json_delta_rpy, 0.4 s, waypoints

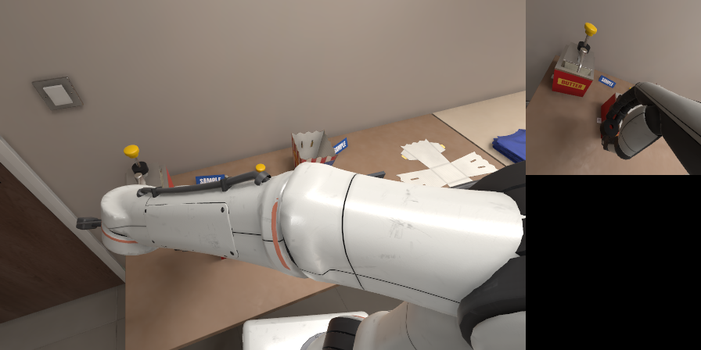R 364 312 995, -3 1 -100, 98 -18 -3, 35, tips 21 34 176, 34 91 178, 9 91 178, -14 60 80, -31 60 72. Base. Head -4 47. Camera 20 152 1565, 68 -5 -73, -7 -100 0

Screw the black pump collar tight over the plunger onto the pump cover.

{"arm": {"position": {"x": 67.8, "y": -47.2, "z": 71.1}, "rotation": {"roll": -0.6, "pitch": -0.3, "yaw": 2.5}, "grip": 0.15, "thumb": {"thumb_x": 2.0, "thumb_y": 14.7, "thumb_z": -3.0}, "index": {"index_x": -1.1, "index_y": -7.4, "index_z": -1.9}, "middle": {"middle_x": -0.4, "middle_y": -6.2, "middle_z": -2.4}, "ring": {"ring_x": -1.0, "ring_y": 1.7, "ring_z": -0.9}, "little": {"little_x": 0.5, "little_y": 0.0, "little_z": -0.1}}, "base": {"forward": -0.2, "left": -0.3, "turn_left": 0.0}}
